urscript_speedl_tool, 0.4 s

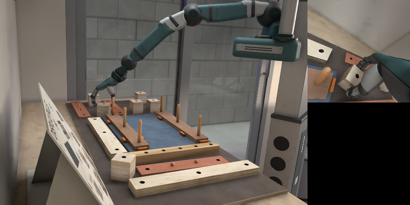R -223 344 1326, 0 100 -1, -100 0 6, 70, tips 16 4 125, 24 89 125, 6 89 125. Base. Camera 414, 1 24 97, 100 -5 0

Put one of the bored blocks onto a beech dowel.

speedl(in_tool([0.000, 0.000, 0.017, 0.00, 0.00, 0.00]), a=5)
rq_move(70)
set_thumb([0.000, 0.000, 0.000])
set_index([0.000, 0.000, 0.000])
set_middle([0.000, 0.000, 0.000])
set_base([0.000, 0.000, 0.000])
